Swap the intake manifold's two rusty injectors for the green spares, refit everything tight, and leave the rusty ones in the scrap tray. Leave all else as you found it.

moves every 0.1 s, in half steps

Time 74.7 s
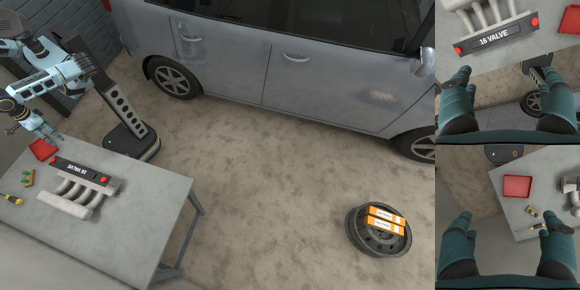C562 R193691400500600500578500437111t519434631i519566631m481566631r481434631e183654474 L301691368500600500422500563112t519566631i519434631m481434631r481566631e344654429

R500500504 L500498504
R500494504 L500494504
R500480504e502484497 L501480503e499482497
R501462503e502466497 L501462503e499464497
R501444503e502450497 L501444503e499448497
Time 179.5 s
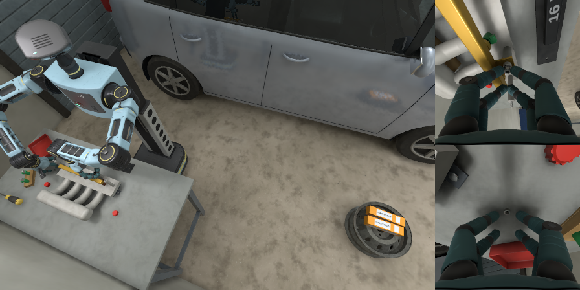C562 R236779366486596525413500450025t518479631i519521631m481521631r481479631e213687411 L325751343523596482562500579008t519511631i519487631m481493631r481506631e386686336

L502500501500506500500t500489495i500515494m500513492r500485492
L497500498500544500500r500486493
Ri500501500 L494500494500590500500t500490496
L491500492500626500500
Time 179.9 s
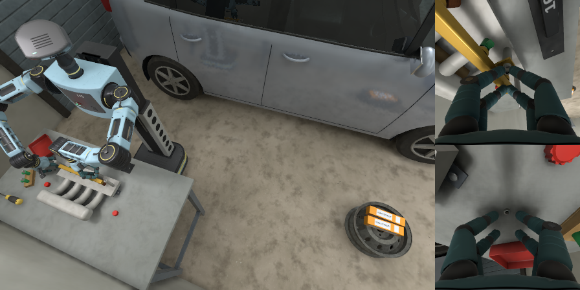C562 R236779367486596525413500450026t518478631i519521631m481521631r481479631e213687411 L324751343517596476582500557004t519510630i519489630m481494630r481505630e387685336

Rt501497500 L488500493500632500500
L496500495500562500500
L504498498499472502500
L511500502499398502500
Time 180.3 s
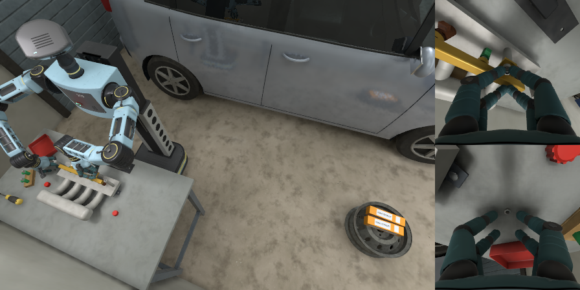C562 R236779367485596525413500450028t519477631i519522631m481521631r481479631e213687411 L323751342510596473594500534003t519509630i519490630m481494630r481505630e391684336

Rt500499501 L514500504498366499500
L514500509498354499500
L512498510498350499500
Rt499500500 L513500513498350499500
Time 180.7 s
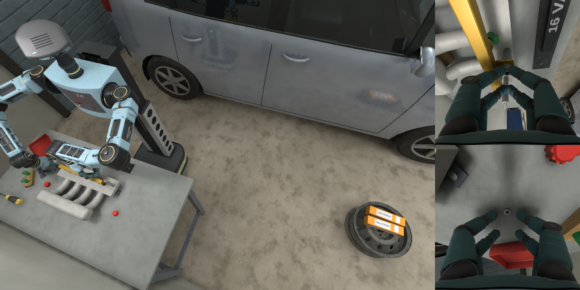C562 R236779367486596525414500450029t519477631i519522631m481521631r481479631e213687411 L325751344526596489539500592002t519509630i519490630m481494630r481505630e386688336

Rt499501500 L509498515498350499500
L507500516501350498500
Rt500502500 L504500517501350498500e522518502
L501500517501350498500
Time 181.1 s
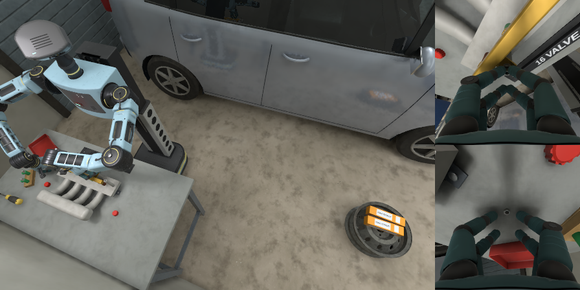C562 R236779366486596525413500450028t518477631i519521631m481521631r481479631e213687411 L325751347526596513455500590002t519508630i519490630m481494630r481505630e387692337

L497498517501350498500
Rt500503500 L495498516501350498500
L491498514500350500500
L490500512500350500500
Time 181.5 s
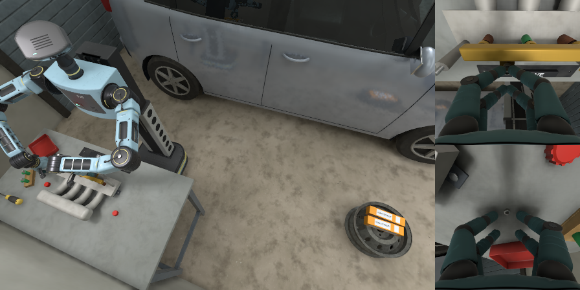C562 R236779366486596525414500450027t518478631i519522631m481521631r481479631e213687411 L323751348507596527403500524002t519508630i519490630m481494630r481505630e394694337

Rt500503500 L487500509503352499500
L487498506503352499500
Rt501502500i500499500 L486498503502350501500
L487498499502350501500i501513495e550498515
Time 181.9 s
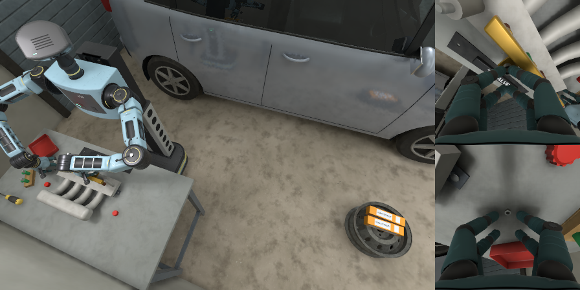C562 R236779366486596525414500450026t518479631i519522631m481521631r481479631e213687411 L320751348484596523418500443002t519509630i519490630m481494630r481505630e404696340

L486498496502350501500t499492497i501512495
L488498493503350502500i501512495
L491498492501350503500i501512495
L492498490501352503500i502512495
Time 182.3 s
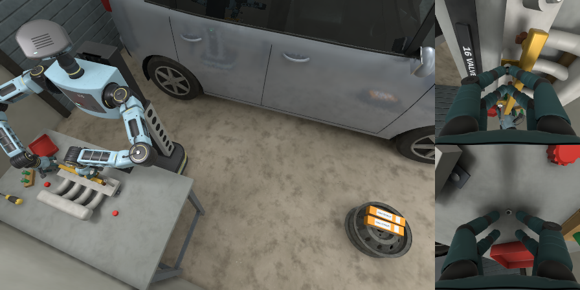C562 R236779367485596525414500450024t519480631i519521631m481521631r481479631e213687411 L319751346472596502490500400002t519509631i519490630m481494630r481505630e410696342

Rt500499500 L496498488501352503500i502512495
L499498487501350503500i502512495e474514493
L501498487499356502500i502512495
Ri500501500 L501492491499392502500i502512494
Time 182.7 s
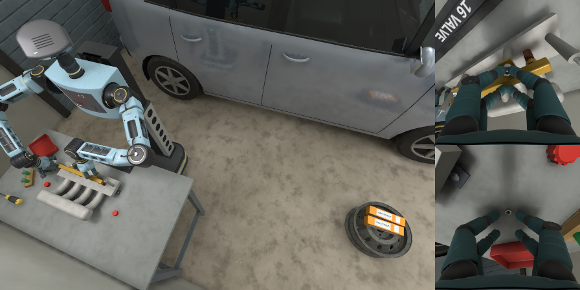C562 R236779367485596525414500450025t519480631i519521631m481521631r481479631e213687411 L320751343479596481567500426002t519509631i519490630m481494630r481505630e407698342

Rt500499500 L499486494i502512494
Rt500499500 L498480496i502513494
Rt500499500 L495478497499492502500i502512495
Rt500498500 L498486499i500507497m500512494
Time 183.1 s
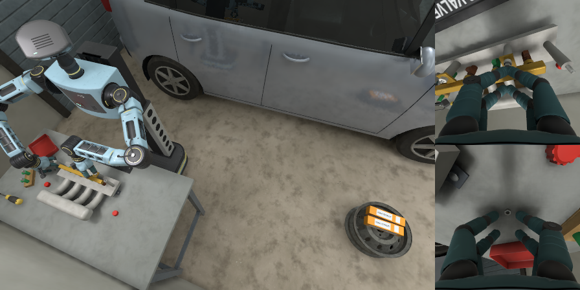C562 R236779367486596525414500450026t519479631i519521631m481521631r481479631e213687411 L320748342482596477579500438000t519506630i519494628m481494630r481505630e405698341

Lt500494497i500508496m500514493r500486493
L501496503m500514494
Ri500502501
hold
hold
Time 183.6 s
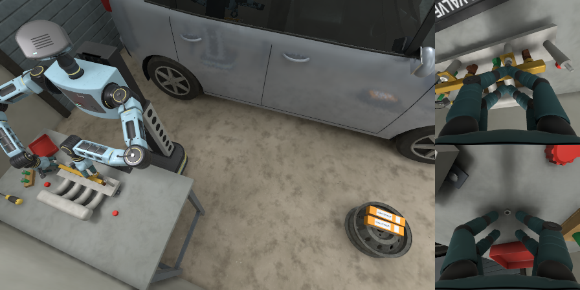C562 R236779367485596525414500450026t519478631i519521631m481521631r481479631e213687411 L319747342482596477579500438000t519506629i519494628m481494631r481505630e404698341

Rt500500501 L497500505500546500500t500495498i500507497m500512494r500488494
L495500508500590500500t500502499i500500499m500503497r500498497
Ri500503501 L494500513500624500500t500510501i500491502m500492500r500510500
L496500514499636502500t500513502i500487503m500487501r500514501e531482507
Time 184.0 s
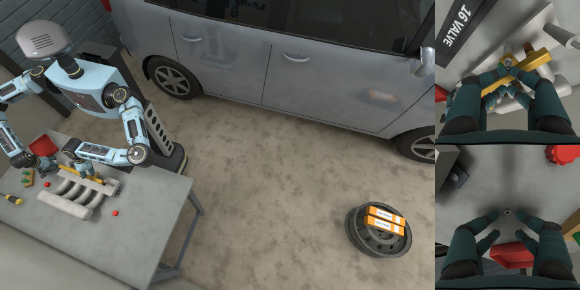C562 R236779367485596525414500450026t519479631i519521631m481521631r481479631e213687411 L318748344474596489540500408005t519511630i519490629m481490630r481509630e408697342

Ri500502501 L498500515499640502500e519480503
L499498516499640502500t500505501m500493501e506486499
L504498517500640500500t500501500i500498500r500503500
Rt500499500 L507498516500640500500
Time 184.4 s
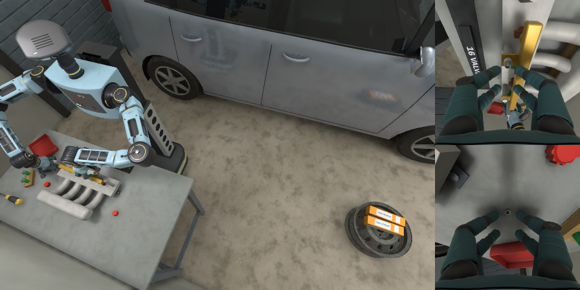C562 R236779367485596525414500450026t519479631i519521631m481521631r481479631e213687411 L319748347474596511461500408021t519519631i519482631m481481631r481519631e410694342

L509498515500642500500
L510500514500642500500t500499500m500501500r500499500
L512500510502642501500
L515500507502640501500
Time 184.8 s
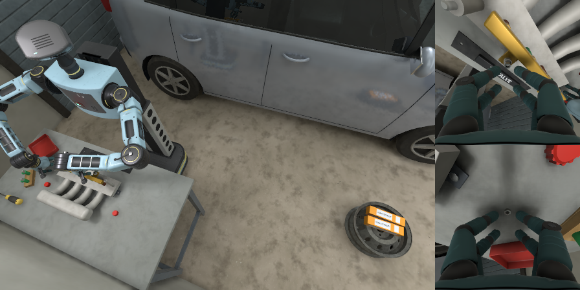C562 R236779367485596525414500450026t519479631i519521631m481521631r481479631e213687411 L321748349490596527406500466019t519518631i519482631m481482631r481518631e403694340

L517498503500640500500
L516498501500640500500
L515498498500642500500
Ri500503500 L514500497500634500500
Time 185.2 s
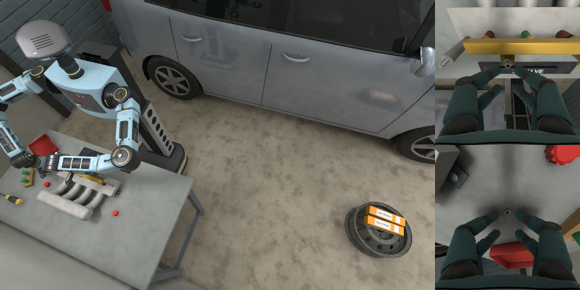C562 R236779366485596525414500450026t519479631i519521631m481521631r481479631e213687411 L324748349513596526411500545019t519518631i519482631m481482631r481518631e394694337

L509506496500596500500
L506512499
L503516499
L502516501t500495500i500505500m500506500r500495500
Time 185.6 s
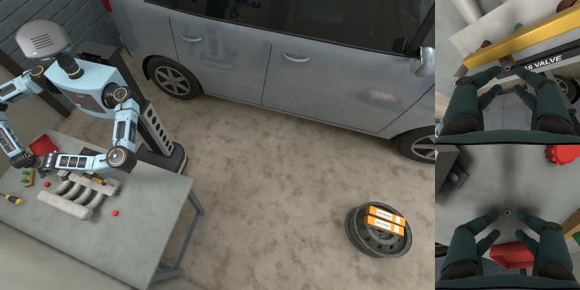C562 R236779367485596525414500450027t519479631i519522631m481521631r481479631e213687411 L325750348521596521429500571019t519517631i519482631m481482631r481518631e390694337

L502512501
Lt500494500m500506500r500495500
Lt500494500i500505500m500506500r500495500
Ri500501501 Lt500494500i500505500m500506500r500495500
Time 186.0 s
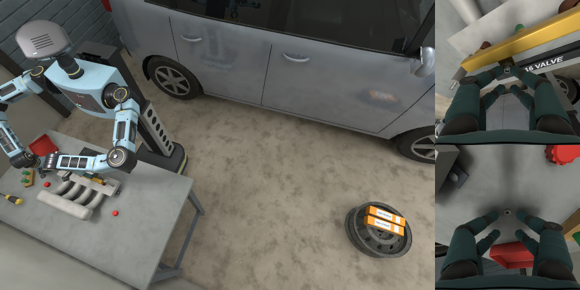C562 R236779367486596525413500450027t519479631i519522631m481521631r481479631e213687411 L325751348521596521429500570007t519511632i519487631m481490632r481511631e390694337

Lt500499500i500501500m500506500r500495500
Lt500500499i500499500m500505500r500495500
Lr500495500
Lt500494498i500506498m500504498r500497498
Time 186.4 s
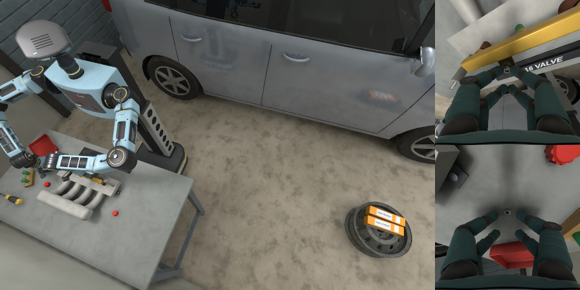C562 R236779366485596525413500450027t519478631i519522631m481521631r481479631e213687411 L325751348521596521429500570008t519511631i519486632m481494632r481507632e390694337

Lt500491497i500512496m500510495r500492496
Lt500488495i500517493m500515492r500487493
Ri500501501 Lr500487493
Lt500489495
hold
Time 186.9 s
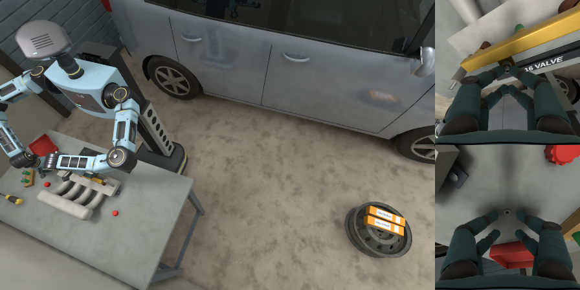C562 R236779366485596525414500450027t519478631i519522631m481521631r481479631e213687411 L325751348521596521429500570005t519509631i519488631m481495631r481507630e390694337

Ri500501500
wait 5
Ri500500501 L503500499
hold
hold
L503500495500544500500e485488498
L506500490500588500500
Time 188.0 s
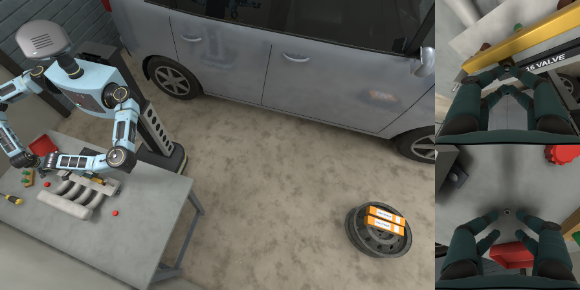C562 R236779366485596525413500450027t519478631i519522632m481521631r481479631e213687411 L325751348523596518438500578004t519509631i519489631m481495631r481507630e390694337

Ri500500499 L507500485500620500500
L506500487500618500500
L503498495500546500500
Rt500500501 L501498503500460500500
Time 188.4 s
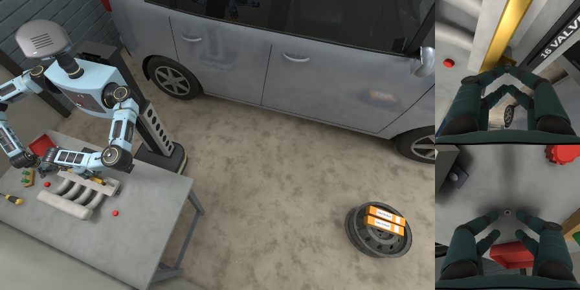C562 R236779367486596525413500450026t519479631i519521631m481521631r481479631e213687411 L326751346529596505482500598004t519509631i519489631m481495631r481507630e386691336

L496500510500396500500
L494500513500366500500
L491500511500356500500
L489500510500354500500
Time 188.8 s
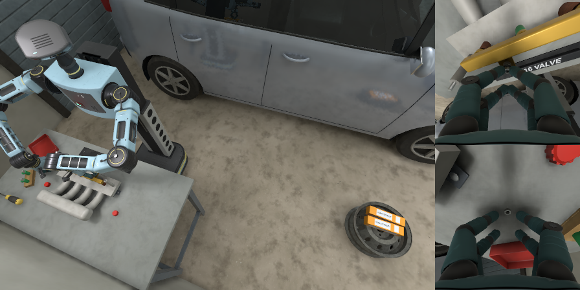C562 R236779367486596525414500450026t519479632i519521631m481521631r481479631e213687411 L324751348517596523421500561004t519510631i519489631m481495631r481507630e390694337

L487500506500354500500
L486500503500354500500
L486498500500354500500e559504511
Rt500499500 L485498498502354501500e558500513
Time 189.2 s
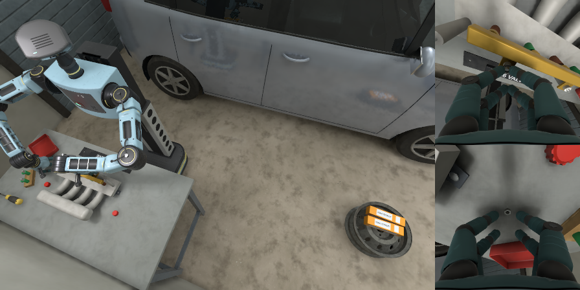C562 R236779367486596525414500450026t519479632i519521631m481521631r481479631e213687411 L321751349495596528402500482004t518509631i519489631m481495631r481507630e399696339

L487498494502354501500
L489500491502354501500
L490500489502354501500
L494500487502354501500
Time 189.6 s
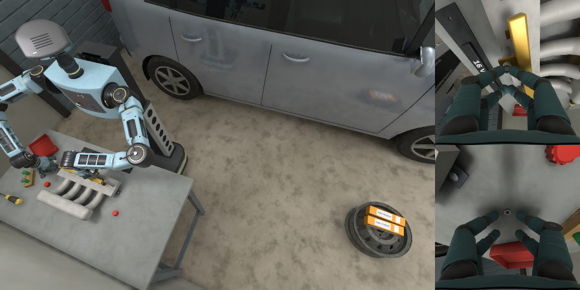C562 R236779367486596525413500450026t519479631i519521631m481521631r481479631e213687411 L319751347476596515448500415004t518509631i519489631m481495631r481507630e408696341

L497498486501354503500
L500498486501354503500
L502500485499354502500e494508499
Rt500499500 L504500486500356500500
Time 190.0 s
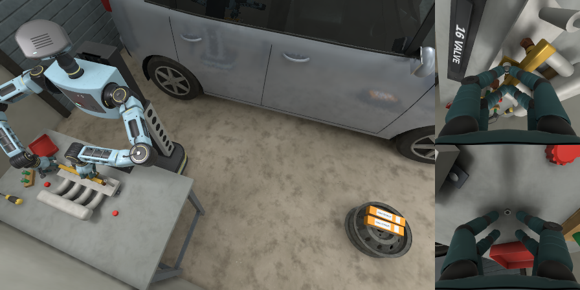C562 R236779367486596525414500450026t519479631i519521631m481521631r481479631e213687411 L318751344472596491529500404004t518509631i519488631m481495631r481507630e410698343

L507498488500356500500
L509498489501362503500
L509498494499402502500
Ri500500501 L506500499499446502500
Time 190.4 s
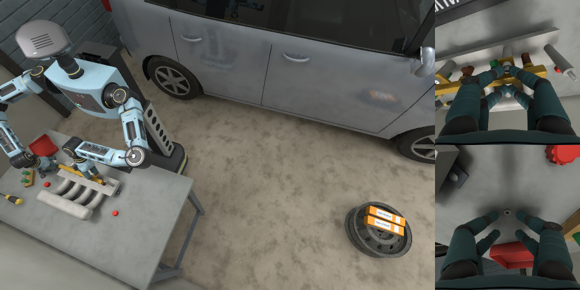C562 R236779367486596525414500450026t519479631i519521631m481521631r481479631e213687411 L320751342484596476584500445004t519509631i519488631m481495631r481507630e404701341

hold
hold
hold
hold
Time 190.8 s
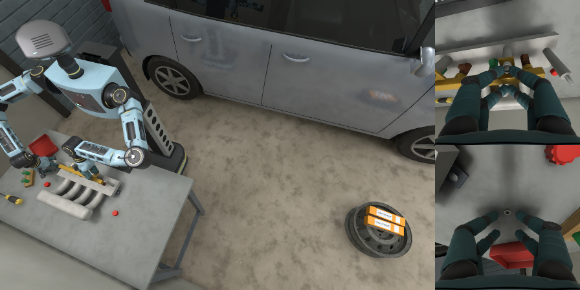C562 R236779366485596525413500450026t519478631i519521631m481521631r481479631e213687411 L320751342485596474586500450004t519509631i519488631m481495631r481507630e403701341

L500496500
Ri500501500 L500490500
L500486500
L501484503
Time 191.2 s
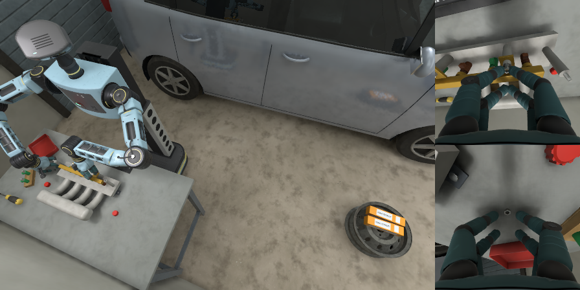C562 R236779367485596525413500450026t519478631i519521631m481521631r481479631e213687411 L320749341485596475586500450004t519509631i519488631m481495631r481507630e403701341

L501484503
L501486503
Rt500500501
hold
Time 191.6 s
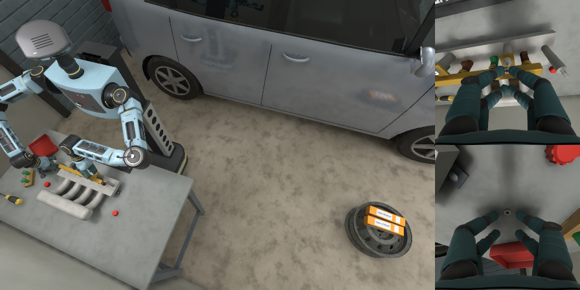C562 R236779367485596525414500450026t519479631i519521631m481521631r481479631e213687411 L320747342485596475586500450004t519509631i519488631m481495631r481507630e403700341

hold
hold
L517492499500518496500
Rt500499500 L538486500504540490500
L573484496506574483500
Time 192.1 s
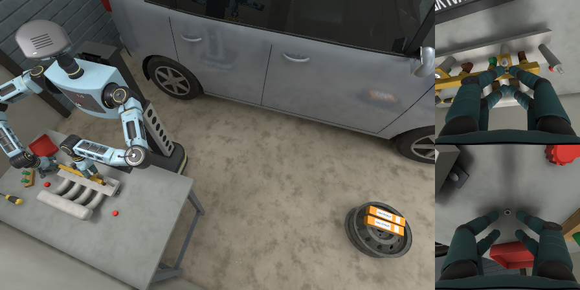C562 R236779366486596525414500450026t518479631i519522631m481521631r481479631e213687411 L322747341485596476582498442004t519509631i519488631m481495631r481507630e406699341

L604484497509602478500e608454535
L626490494511624479500
L637496496513634482500
L639508497514638490500
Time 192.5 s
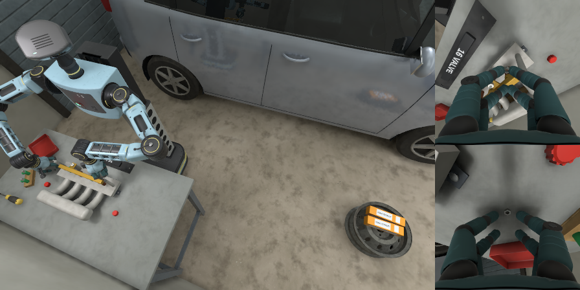C562 R236779367486596525413500450027t518479631i519522631m481521631r481479631e213687411 L341745341486599492530496405004t519509631i519488631m481495631r481507630e425692350

L634520497513640494500
L623544497513640501500
Ri500499500 L610570498515638507500
L589604497515634514500
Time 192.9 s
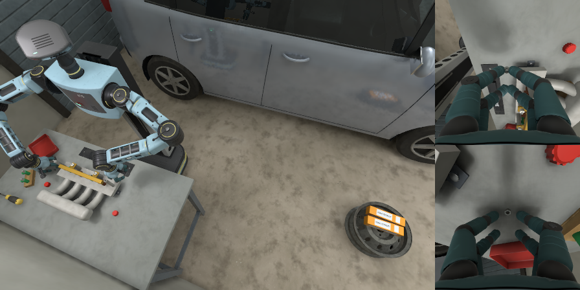C562 R236779367485596525413500450026t518479631i519522631m481521631r481479631e213687411 L362751341487599511452504413004t519509631i519488631m481495631r481507630e440688363

L569628499514624516500
Rt501499500 L545632500511600516500
L525620502508574514500
L511586502504544509500
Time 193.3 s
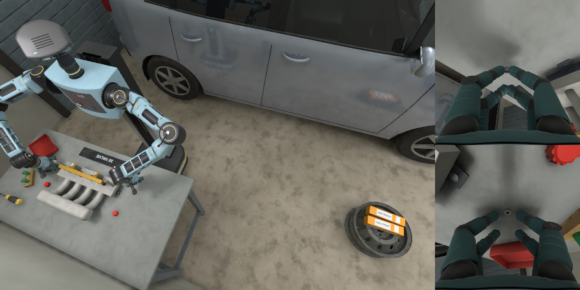C562 R236779367485596525414500450026t519479631i519521631m481521631r481479631e213687411 L372772341490596526410502457004t519509631i519488631m481495631r481507630e439693364

Ri500500501 L503552502t500492497i500512495m500510495r500491496
L502522501t500497499i500504498m500503498r500497498e494504494
Lt500501500i500499500m500499500r500501500e496498495
Rt500499500 Lt500503500i500497500m500497500r500503500
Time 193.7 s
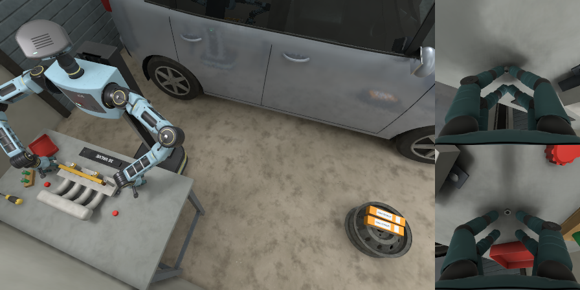C562 R236779367485596525414500450026t519478631i519521631m481521631r481479631e213687411 L372779341490596528406500466006t519510631i519488631m481494631r481508630e438695362

L499502502500500500500t500505500i500495500m500495500r500505500
Rt499500500 Lt500513500i500487500m500485500r500512500
Ri500501500 Lt500514500i500486500
L501500503t500514500i500486500
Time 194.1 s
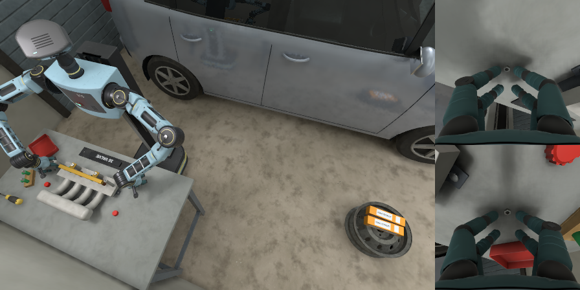C562 R236779367485596525413500450026t519478631i519521631m481521631r481479631e213687411 L372779341490596528406500466023t519519630i519480630m481483631r481517631e437695362

Lt500510500i500490500r500504500
Li500493500
Lt500501500i500499500m500502499r500499500
Lt500494500i500509499m500508498r500493498
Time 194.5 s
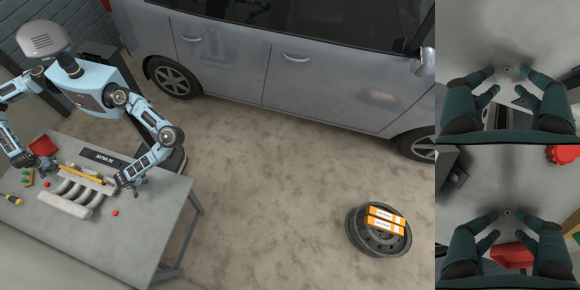C562 R236779367485596525413500450026t518478631i519521631m481521631r481479631e213687411 L372779341490596528406500466040t519528630i519472630m481480631r481520631e438695362

Lt500490498i500515497m500513495r500487496
Ri500501500 Lt500489498i500516497m500513496r500487496
Lt500492498i500512497
Lt500502502i500495502m500489503r500511503
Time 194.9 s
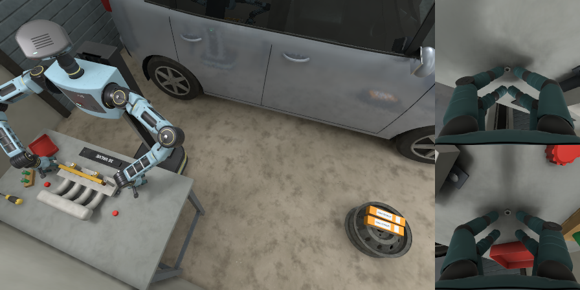C562 R236779367485596525413500450026t518478631i519521631m481521631r481479631e213687411 L372779341490596528406500466012t519516628i519488627m481492627r481508627e438695362

Li500492503
Rt501500501i500501501
hold
Lt500503501i500498501m500498501
hold
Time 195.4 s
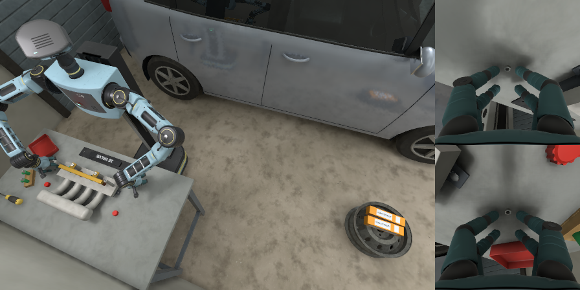C562 R236779367485596525414500450026t519479631i519522631m481521631r481479631e213687411 L372779341490596528406500466025t519521631i519479631m481479631r481521631e438695362

Lt500503501
hold
R499490502500502500500i500501500 L499492502499502502500
R499466502497506501500 L497476501497504501500
R502426501494512501500 L491448504494510501500
R508382503492520502500t499500500i500499500 L481416507492518502500t500499500
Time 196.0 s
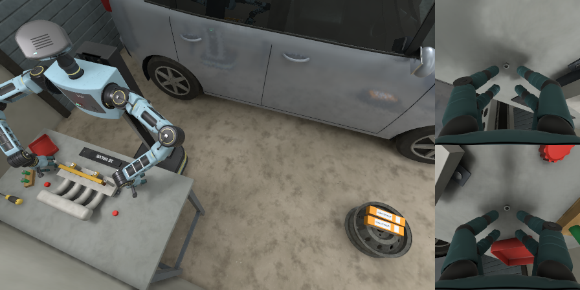C562 R236774366486596524412499452027t519478632i519522631m481521631r481479631e212685413 L372775341490596527405499468028t519523632i519479631m481479631r481521631e438694363

R525354502487528501500e484442537 L462396512486528503500e504488500
R545344500485538502500e491440530 L441390515483536504500e483484478
R576358496483546501500 L417400519480542502500e462494455
R609384493481554500500 L395418521480544502500e432500431
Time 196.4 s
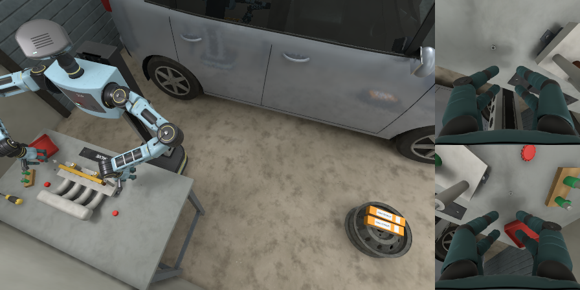C562 R243750366489598518405495471026t518478632i519521631m481521631r481479631e210676419 L363758343493598519401496486027t519522631i519479631m481479631r481521631e437691360

R637420489479558499500 L377438527478548501500e407510418
R658454489481562497500 L366456529479548499500e383514412
R667486489480562494500 L363468530479546499500e367514419
R665516490481562493500 L366478529482544498500e359510431
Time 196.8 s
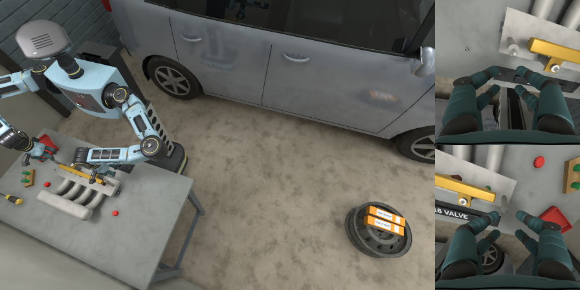C562 R267740364494599509400494505026t518478632i519521631m481521631r481479631e215671410 L342749346498600508401497514027t519522631i519479631m481479631r481521631e419693346

R642536492482554491500 L384484526484538499500
R605546495486544491500 L411490522487530499500
R567540499490528494500 L441492515491520499500
R534524502 L470496510
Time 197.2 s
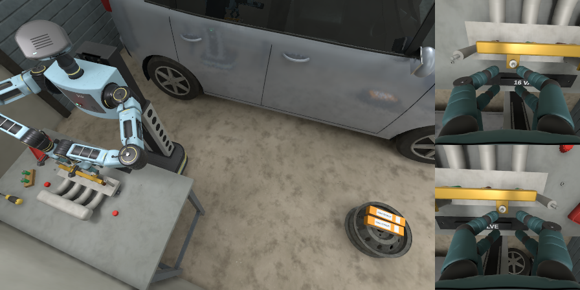C562 R286746362499600501405499532026t518478632i519521631m481521631r481479631e222672399 L325747349501600501406500533027t519522631i519479631m481479631r481521631e400693339

L490498505499504502500
hold
hold
R502500501
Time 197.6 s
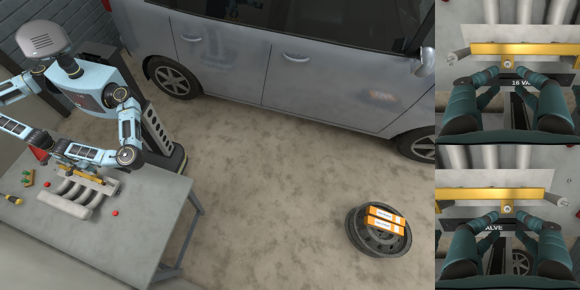C562 R288747363500600500406500534026t518478632i519521631m481521631r481479631e223673398 L324747350500600500406500535027t519522631i519479631m481479631r481521631e399693338

R502502501 L499502502
R502514501500502500500 L499514502
R501526503 L501526503
R501536503 L501536503
